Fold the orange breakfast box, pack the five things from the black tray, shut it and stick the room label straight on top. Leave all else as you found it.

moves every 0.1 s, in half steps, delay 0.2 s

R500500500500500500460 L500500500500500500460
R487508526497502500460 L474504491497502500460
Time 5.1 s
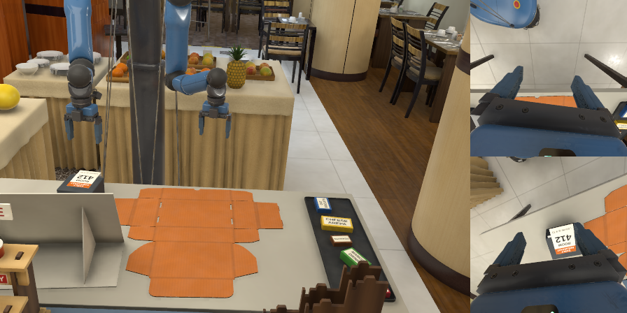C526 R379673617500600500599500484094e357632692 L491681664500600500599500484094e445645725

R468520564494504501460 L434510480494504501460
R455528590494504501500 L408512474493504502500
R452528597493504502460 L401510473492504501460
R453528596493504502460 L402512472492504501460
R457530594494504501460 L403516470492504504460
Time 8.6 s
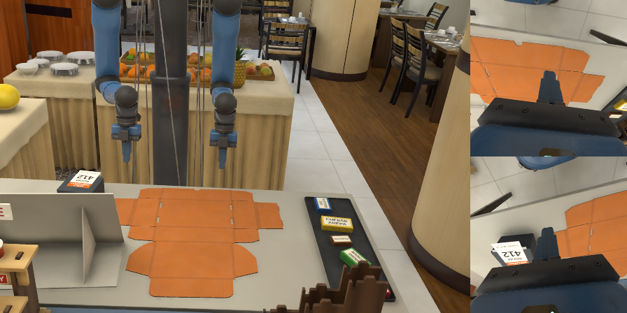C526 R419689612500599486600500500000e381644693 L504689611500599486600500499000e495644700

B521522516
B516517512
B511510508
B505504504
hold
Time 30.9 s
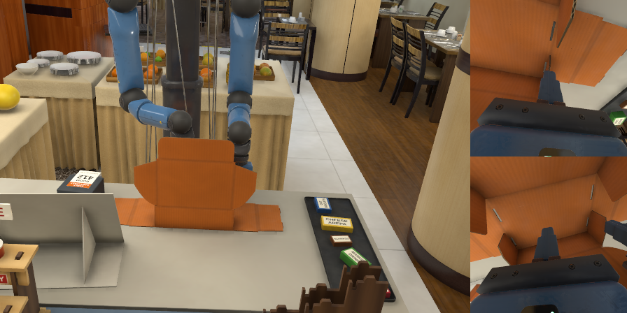C526 R475693580517597485599483504000e415645650 L514699572500599484600500505000e513644661

R411484536498502519500
R429502537506502512500
R448518535512500507500
R472528521
R492528501504500501500
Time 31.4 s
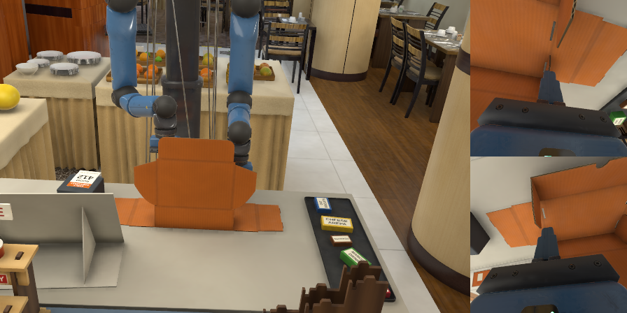C526 R452688590501599484600499503000e405645663 L514699572500599484600500505000e513644661

R499522486
R500524477
R501528473
R503530474
R502534476
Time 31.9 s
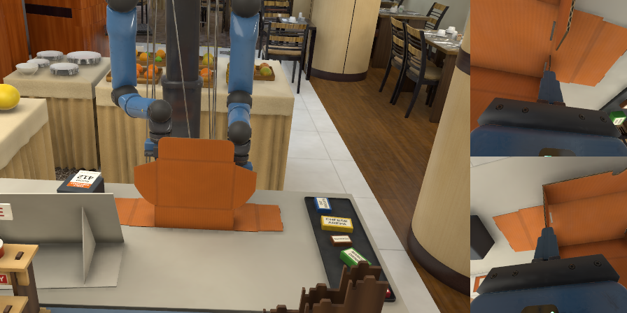C526 R449692588501599487600500503000e406645661 L514699572500599483600500505000e513644661

R500536474
R500540477
R501542480
R503532474
R502524478
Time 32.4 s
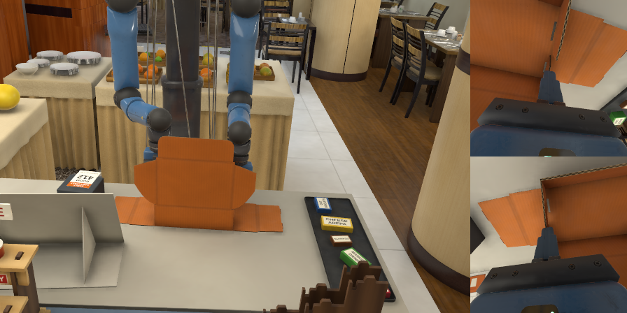C526 R450698580500599488600500504000e410645655 L514699572500599484600500505000e513644661

R502518488507500501500
R501518493513500500500
R501520493510500500500
hold
R499520494503500500500
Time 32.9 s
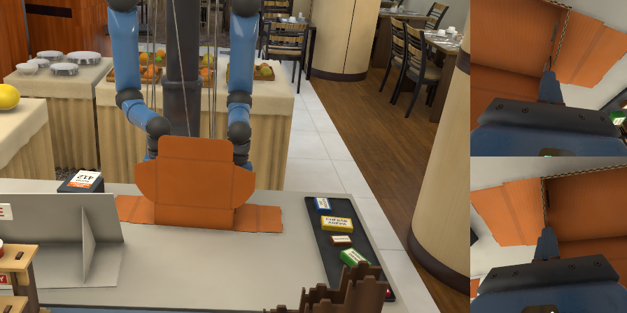C526 R450700577500600493600500503000e412645650 L514699572500599483600500505000e513644661

hold
R501516496 L506504499500502500500
R499508502500506500500 L530476501493508499500
R499502507500512500500 L561450501486514499500
R499506507501510498500 L585466500487510500500
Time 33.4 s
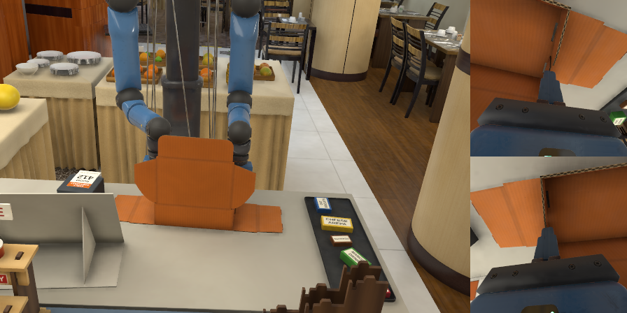C526 R450700577500600495600501503000e412645650 L514699572500599483600500504000e513644661

R499512507 L600502501493504499500
R498516506 L605520500
R498518506 L605526500498500499500
R498518506 L604528499
L601530497498498499500
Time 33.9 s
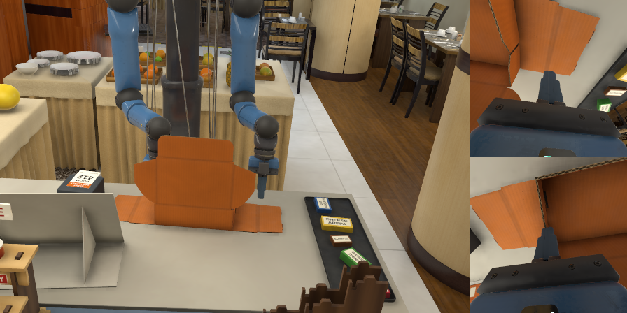C526 R450700577500600493600500497000e412645651 L540695572499597474600501497000e518644663

L577544498498498499500
L544558500498500499500
R497518507504500501500 L514564499
L493560499
L482536501
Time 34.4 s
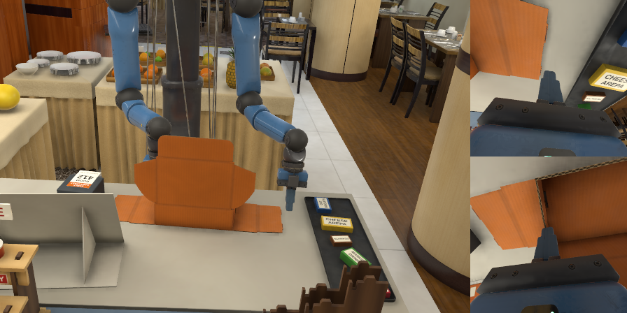C526 R450700577500600493600500497000e412645651 L559705572498596473600501497000e523643658

L477508500
L480486499
L484472500
L477452500
L463436498
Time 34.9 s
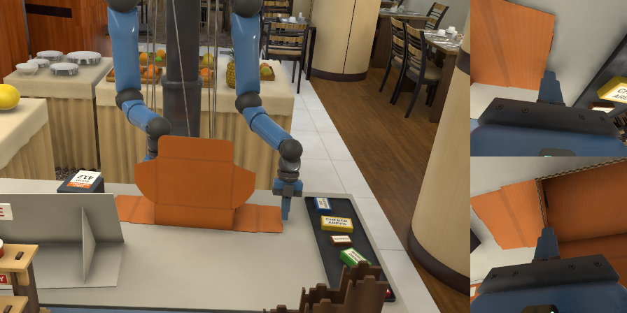C526 R450700577500600493600500497000e412645651 L555711572499596473600500497000e521643659

L449430500
L439430499500500500540
L434442498500500500540
L434454498502500501540
L436464500502500501540
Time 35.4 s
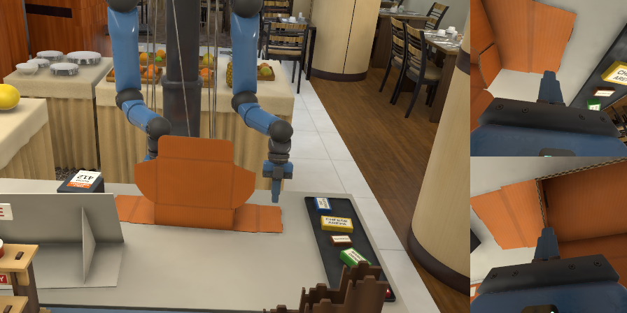C526 R450700577500600493600500497000e412645651 L543693572500596472600500497000e517645664

L442472499499500502540
L466486498499500502540
L488496498502500501533
hold
hold
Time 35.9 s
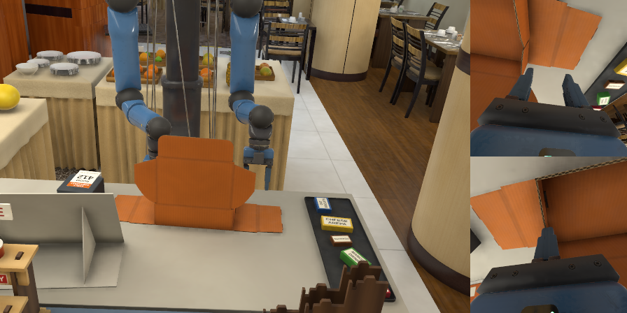C526 R450700577500600493600500497000e412645651 L529686573499596472600500498072e515645666

hold
L496500499
L470500499500500510500
L442502499499500520500
L430518500501500524500
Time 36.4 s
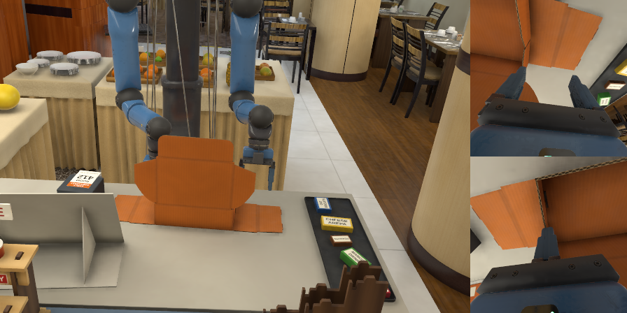C526 R450700577500600493600500497000e412645651 L528686573498596473600501498084e515645666

L430534500500500526500
L449542500500500523500
L470542499501502518470
L486538499500502513500
L493532499499500504468
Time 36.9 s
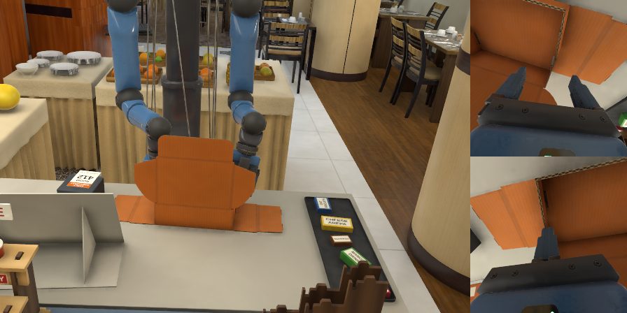C526 R450700577500600493600500497000e412645651 L512693573478594473597522498084e515645668

L493520499
L488510498501500496500
hold
hold
hold
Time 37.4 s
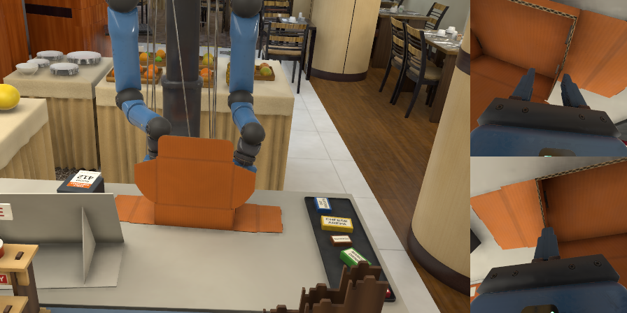C526 R450700577500600493600500497000e412645651 L509699573475593473597525497052e514645668

L501500498500500500496
hold
L500508500501500498500
L499522502507502495500
L499532502509502492500
L499532502508500491500
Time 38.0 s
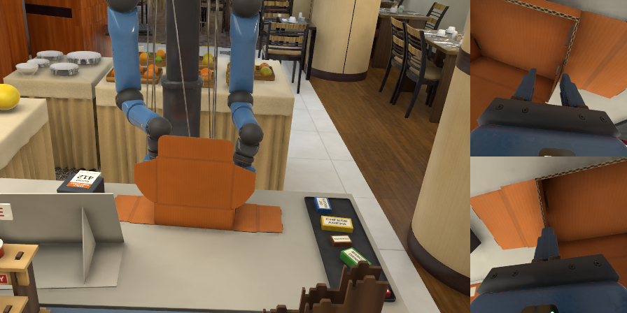C526 R450700577500600493600500497000e412645651 L509701573477594475597523497048e514645667

L500530503506500487497
L502530501505502484500
L503532500504502483500
L504532501504500480500
L504528501505500478500
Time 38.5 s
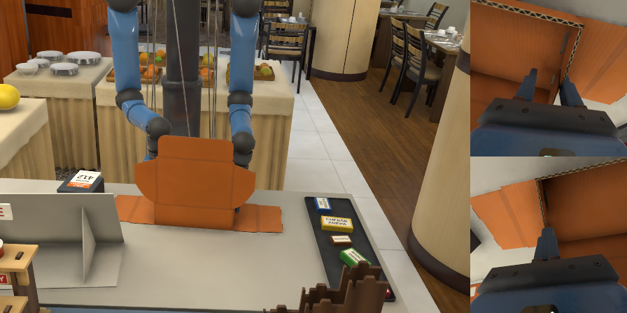C526 R450700577500600493600500497000e412645651 L509709574488597481599512497045e514645665

L503522500504500480500
L506514499501500483491
L511506499500500487500
R498514506 L517504498499500492470
R498510506 L520504501
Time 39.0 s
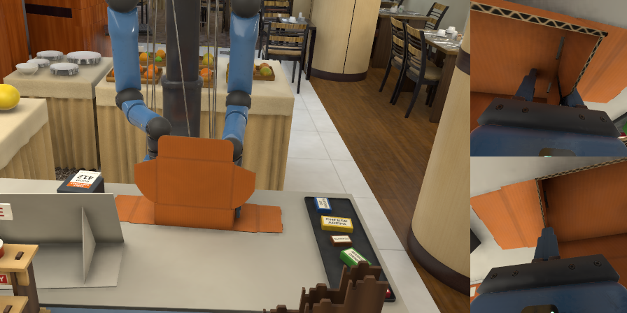C526 R450700577500600493600500497000e412645651 L511715574506598483600493497040e513644663

R501508506 L514504501500500500475
R499508504 L511500499
hold
hold
R499508504 L500502500500500500500
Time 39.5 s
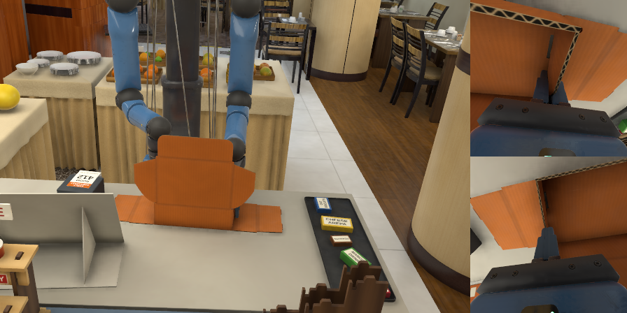C526 R450700578500600494600500497000e412645651 L514715574506598482600493497009e513645663

L496502499500498510500
L496502499500498513500
hold
L498500499
hold
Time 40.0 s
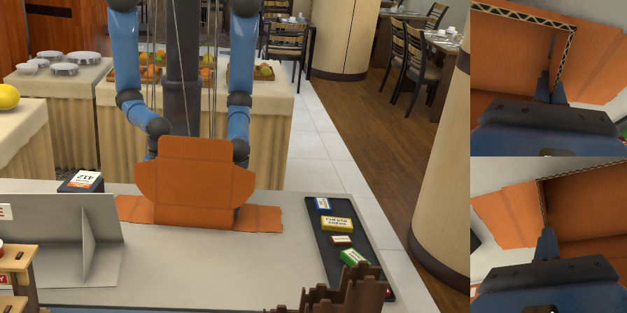C526 R450700578500600494600500497000e412645651 L514715574500598483600500497007e513644663

hold
hold
hold
L499500502
L497500503
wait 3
R497514503 L500500500500500500519
R497518503
hold
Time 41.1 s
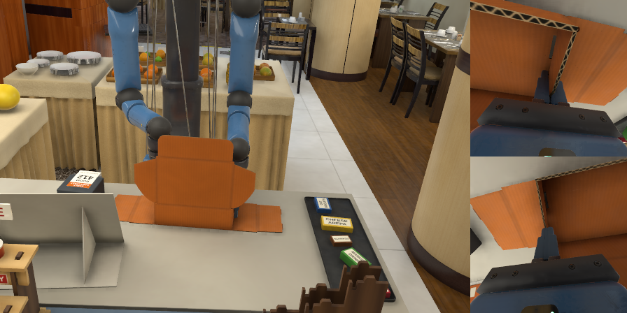C526 R450700578500600494600500497000e412645651 L513715574499598483600500498007e513644664

hold
hold
L498494499
L501462498
L501428498
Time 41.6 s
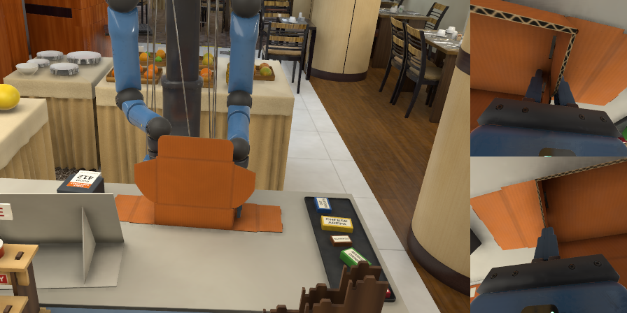C526 R450700578500600494600500497000e412645651 L513715575500598483600500498026e513645664

L504410498
L508410499503500500474
L531434500516500500500
L556464501528500500500
L576490502526500500500
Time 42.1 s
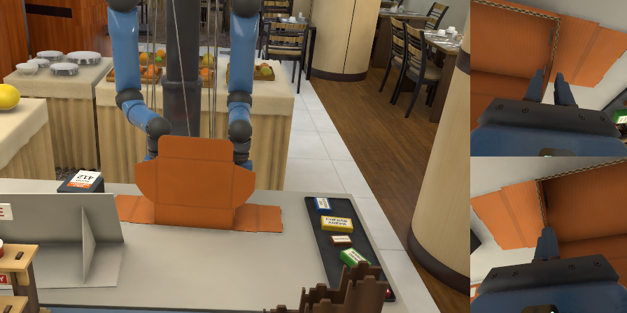C526 R450700578500600494600500497000e412645651 L515695575500599484600500497026e514644662

L588508499516500500500
L592524500508500499500
L593532503
L591542502
L587550498
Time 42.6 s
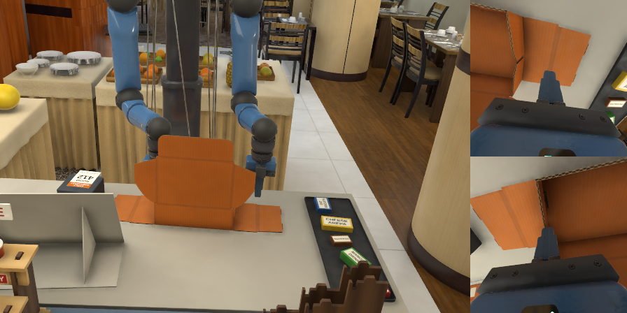C526 R450700578500600494600500497000e412645651 L535694575499600500600501497000e518642653

L579558497
L568564499
L540560499
L513552497
L497538497
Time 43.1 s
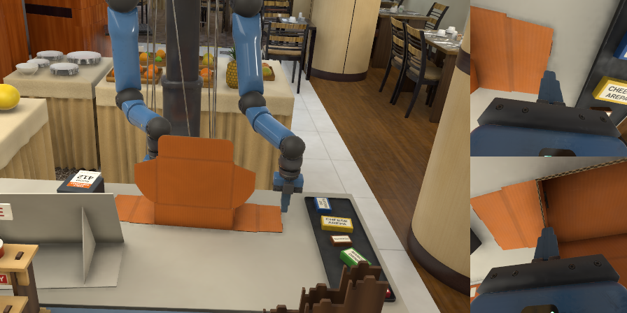C526 R450700578500600494600500497000e412645651 L558710576499600500600501497000e526640647

L494522498
L490508497
L486508499
L486508499
hold
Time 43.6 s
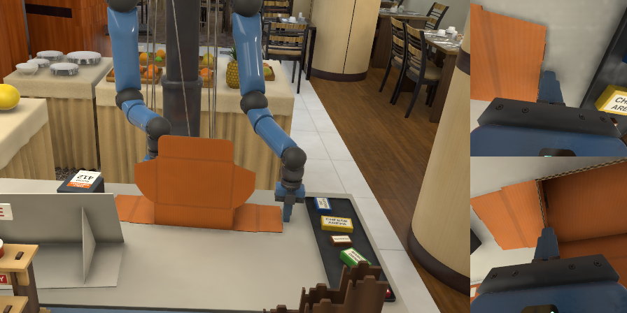C526 R450700578500600494600500497000e412645651 L558716576500600500600500497000e526639646

hold
hold
L492506501
L490502500
L493502499
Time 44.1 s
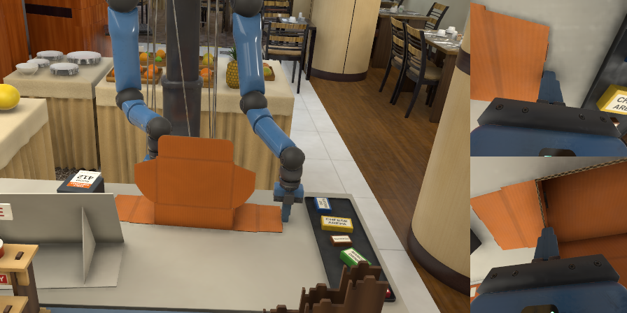C526 R450700578500600494600500497000e412645651 L557716575501600500600499497000e526640647

L496500499
L498494499
L497488497
L496482499
L493474499
